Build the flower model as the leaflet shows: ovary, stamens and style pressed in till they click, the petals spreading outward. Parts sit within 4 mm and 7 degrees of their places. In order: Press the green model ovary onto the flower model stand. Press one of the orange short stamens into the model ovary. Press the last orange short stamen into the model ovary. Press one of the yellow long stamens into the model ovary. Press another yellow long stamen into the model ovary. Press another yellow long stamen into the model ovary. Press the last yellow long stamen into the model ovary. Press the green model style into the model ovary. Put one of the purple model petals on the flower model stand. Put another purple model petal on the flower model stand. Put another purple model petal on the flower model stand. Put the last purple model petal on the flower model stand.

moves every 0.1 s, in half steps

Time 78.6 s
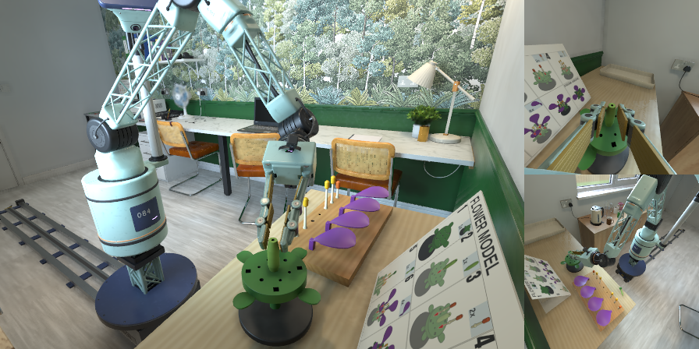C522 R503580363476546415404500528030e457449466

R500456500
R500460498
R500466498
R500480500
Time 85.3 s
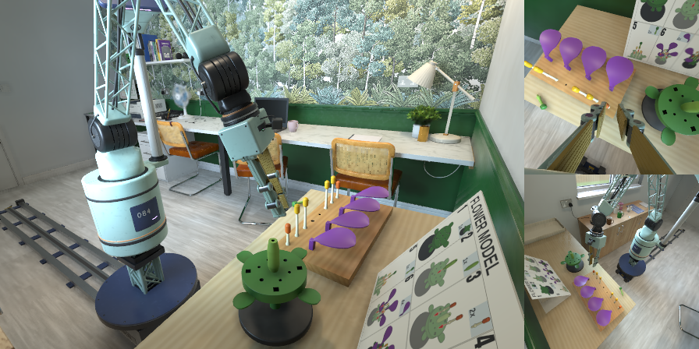C522 R508587406535594499472510405028e417423459

R504532519490474490500
R503532515489478492500
R504530511491482494500
R505526505493484497500
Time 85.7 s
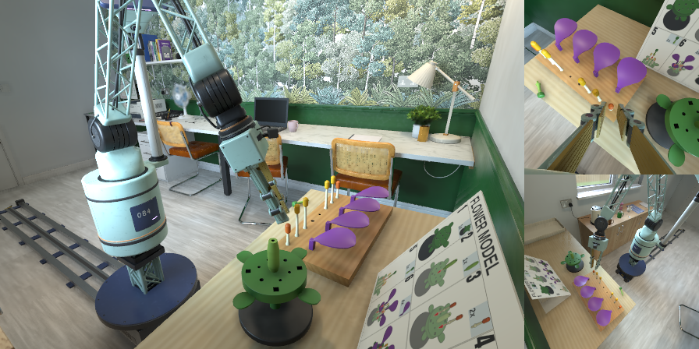C522 R509594409540591498489503401028e419424458

R504520503492488499500
hold
hold
hold
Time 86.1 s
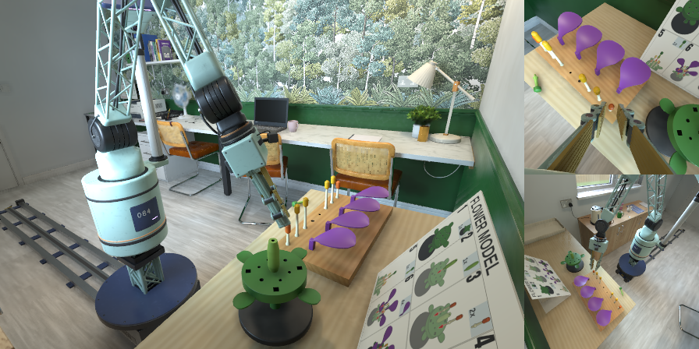C522 R509597409541591497494500400028e420425457

hold
hold
R504516501
R508532500
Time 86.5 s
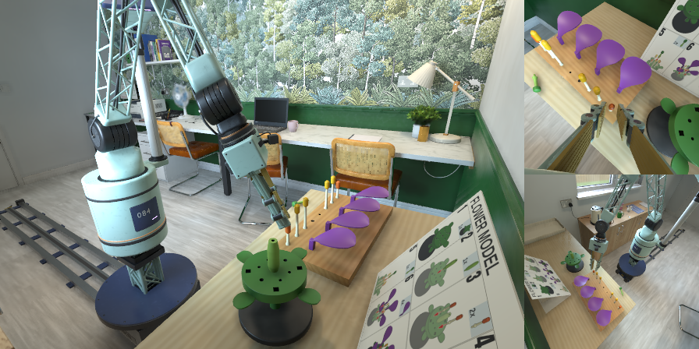C522 R510599409541591497494500400028e421426457

R508538500
R506530501500500498500
R506522501
R504514499
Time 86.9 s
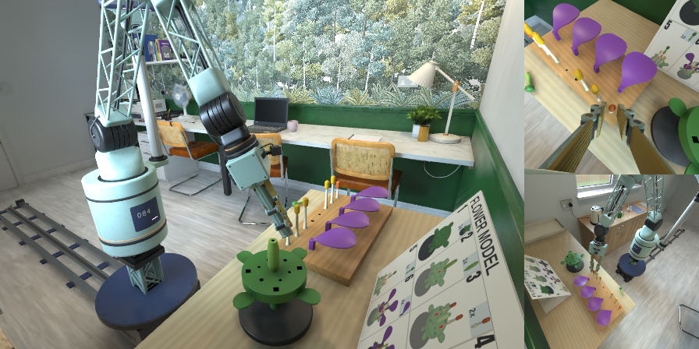C522 R511605409542591498494500400028e425430454

R502506500
hold
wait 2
R500500500500500500472
hold
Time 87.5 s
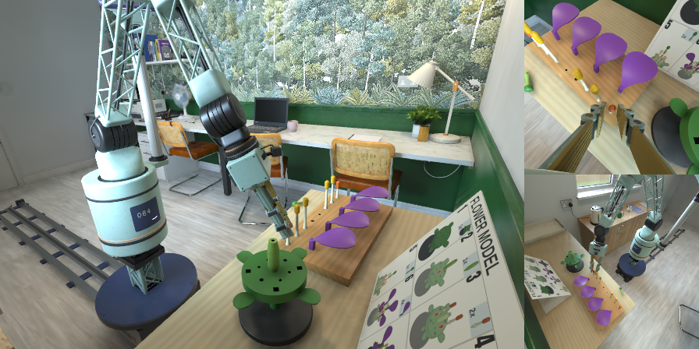C522 R511606410542591498494500400028e426431453

hold
hold
hold
hold
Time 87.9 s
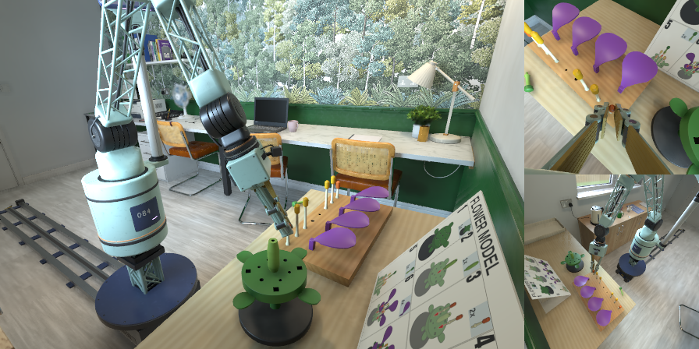C522 R511606409542591498494500400014e426431453

R500498500
R500482500
R498464498
R494442487500496500500
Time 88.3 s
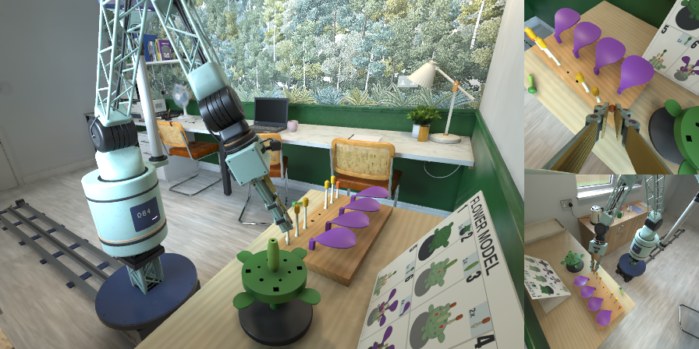C522 R511601409542591497495500400014e424429455

R493426472500492500500
R486418457502490500500
R482418444502488500500
R482420435502488500500
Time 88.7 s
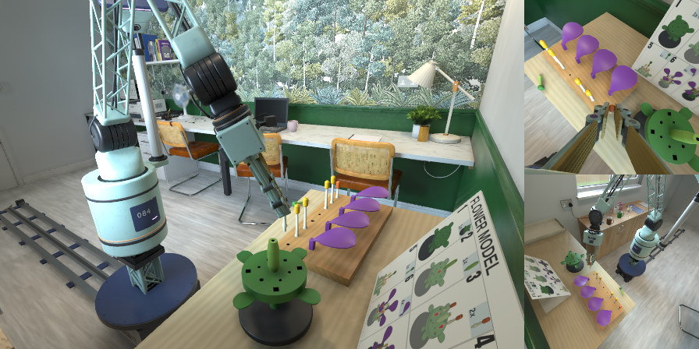C522 R509585401542591500501500400014e414423456

R481422431500486500500
R479428427500486500500
R478432425500484500500
R478434423500484500500
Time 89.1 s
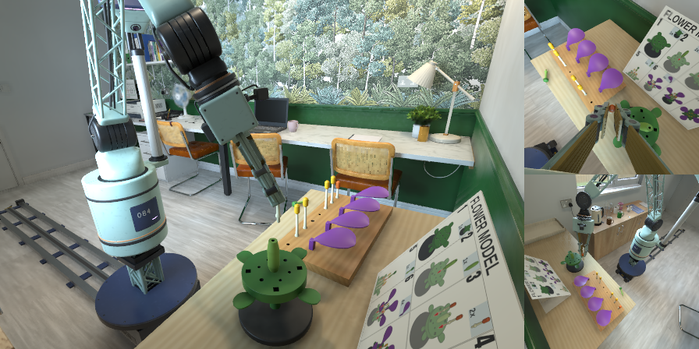C522 R503567383541591506514500401014e406421452

R477440418500484500500
R476450412500486500500
R475462408500486498500
R473486407500484498500
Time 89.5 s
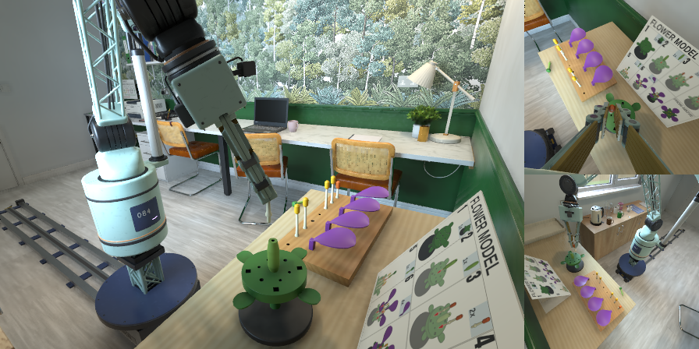C522 R497556364539591511526501403014e403425442

R474516410498486498500
R481552429498488498500
R488576455498490498500
R496580477498492498500
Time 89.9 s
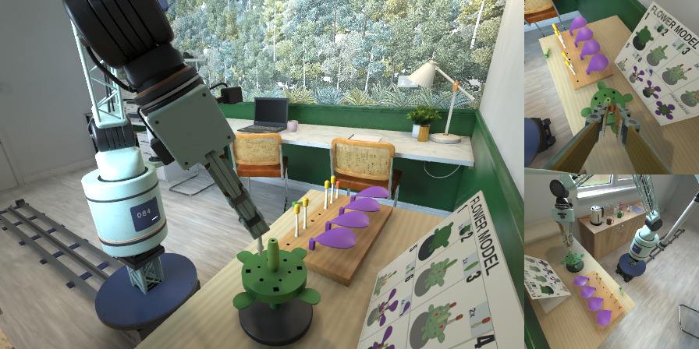C522 R494568351539591516535502406014e405435428

R500568490498494500500
R500550498
R500536500
R500516500498500500500
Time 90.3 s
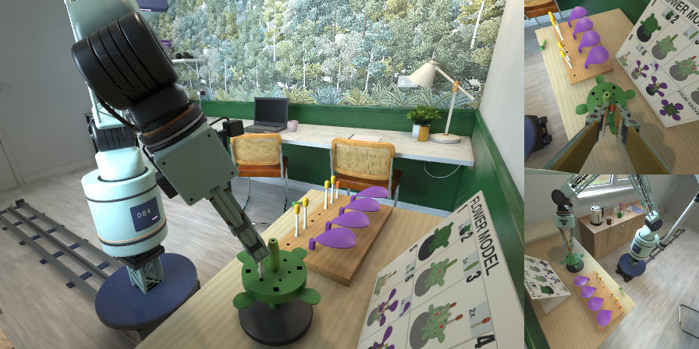C522 R494578351539591516537501407014e407440423

hold
hold
R500502500
hold
